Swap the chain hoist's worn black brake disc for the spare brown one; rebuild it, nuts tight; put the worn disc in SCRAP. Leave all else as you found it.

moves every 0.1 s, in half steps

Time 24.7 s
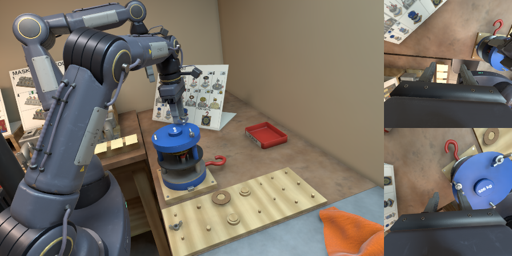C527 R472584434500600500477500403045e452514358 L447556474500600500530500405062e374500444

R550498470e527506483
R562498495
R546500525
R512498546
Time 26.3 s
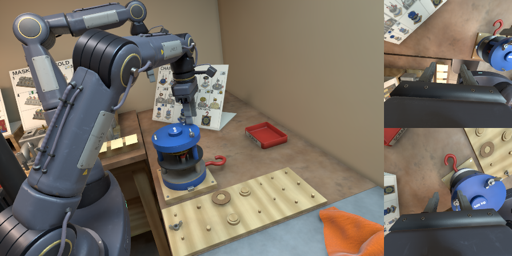C527 R481583430500600500477500403046e456516357 L447556474500600500530500405062e374500444

R482496480
hold
R498500497
hold
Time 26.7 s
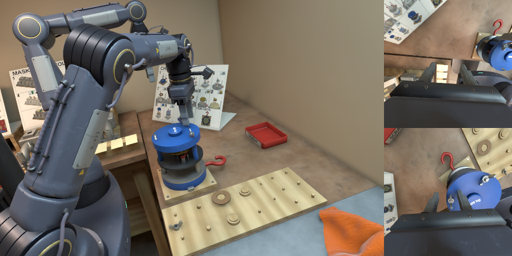C527 R479583428500600500477500403046e455514354 L447556474500600500530500405062e374500444

hold
R484498495
R469498494500500500460
R477498497500500500460
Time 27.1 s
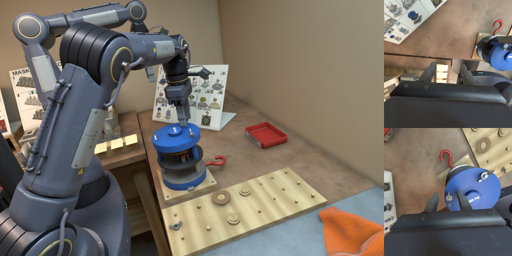C527 R476583428500600500477500403046e454513353 L447556474500600500530500405062e374500444

R491498496500500500460
hold
R499498498500500500461
hold
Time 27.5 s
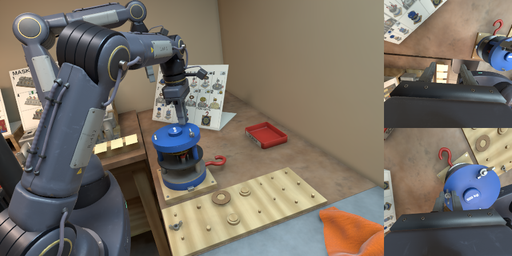C527 R475583427500600500477500403015e453512353 L447556474500600500530500405062e374500444

hold
hold
R499498498502498499500
R499496498502484499500
R499492498500466500500
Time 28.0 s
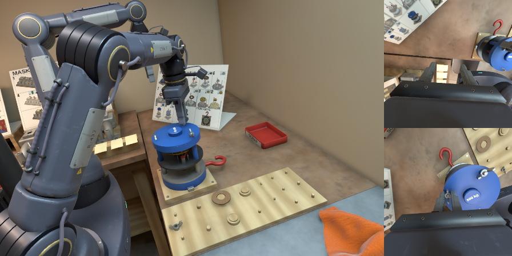C527 R475583427500600500482500402015e453512353 L447556474500600500530500405062e374500444

R500482496500440500500
R499472489500426500500e518504483
R500462459500450500500
R500458427500482500500
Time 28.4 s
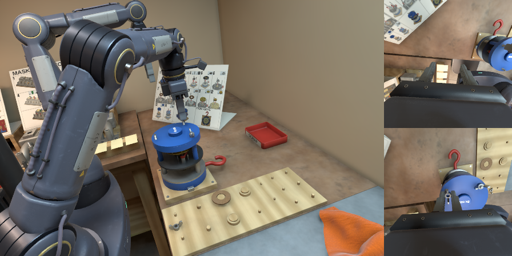C527 R475578424500600500525500403015e456512348 L447556474500600500530500405062e374500444

R500470406
R500490399
R502506398
R502518398498498501500
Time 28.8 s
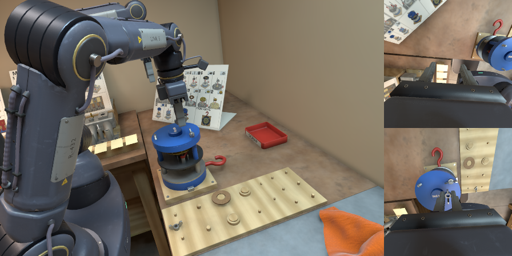C527 R476575403500600500526500404015e452505329 L447556474500600500530500405062e374500444

R500530399
R500538406500498500500
R501550412
R501560421500498500500
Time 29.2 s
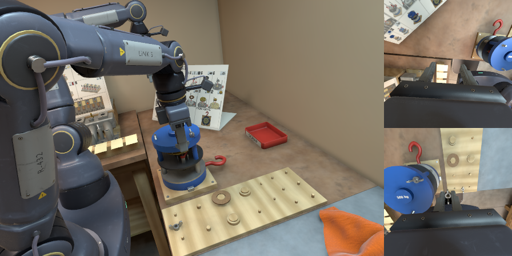C527 R477583383500600500528500404015e446502314 L447556474500600500530500405062e374500444

R501572428
R500580438
R499586453500498500500
R500594463
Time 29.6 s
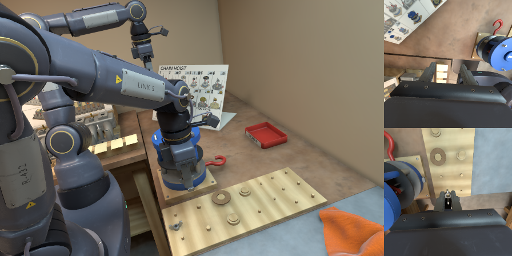C527 R477601369500600500529500404015e446502310 L447556474500600500530500405062e374500444

R501596477
R498596485
R498582492e548526528
R498562497
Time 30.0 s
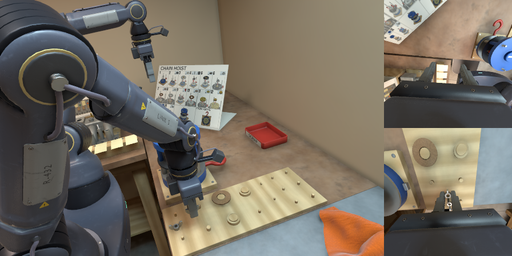C527 R478622366500600500529500404015e456507315 L447556474500600500530500405062e374500444

R497542499500498500500
R498524501
R499510498
R499502498
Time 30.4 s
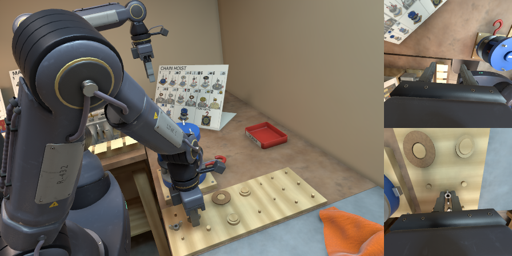C527 R477628366500600500530500405015e460509319 L447556474500600500530500405062e374500444

hold
R499500498
hold
hold
R499500498500500500515
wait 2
